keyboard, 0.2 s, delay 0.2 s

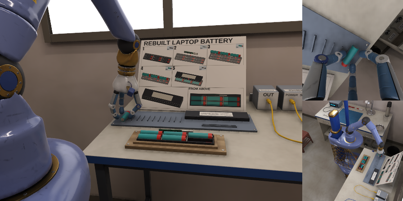R -117 295 774, -17 98 5, -96 -18 22, 37, tips 0 -27 147, 23 13 147, -23 13 146. Base. Camera 315, -2 31 95, 100 5 0

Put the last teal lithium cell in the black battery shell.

> x14 thumb 0 3 0 index -2 -2 0 middle 2 -1 0
